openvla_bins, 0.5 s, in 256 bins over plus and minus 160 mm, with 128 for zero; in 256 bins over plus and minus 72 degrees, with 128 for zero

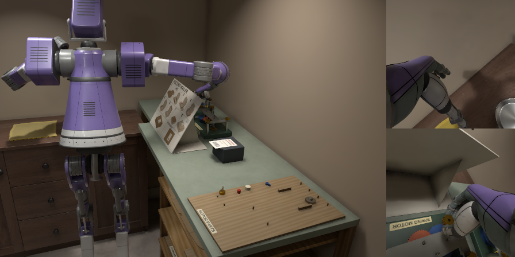R 48 -133 1809, -4 92 40, -94 -17 30, 19, tips 16 29 124, 24 63 126, 7 62 125, -10 43 56. L -724 -311 1865, -4 92 39, 19 39 -90, 96, tips 15 12 123, 21 -106 124, 4 -106 125, -13 -107 122. Base. Camera 725, 4 -92 -39

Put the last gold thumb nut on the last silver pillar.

107 123 148 131 75 105 10 127 128 128 128 128 128 128 128 128 128 128 128 128 128 128 128 128 128 255 128 128 128 128 128 128 128 128 128 128 128 128 128 128 128
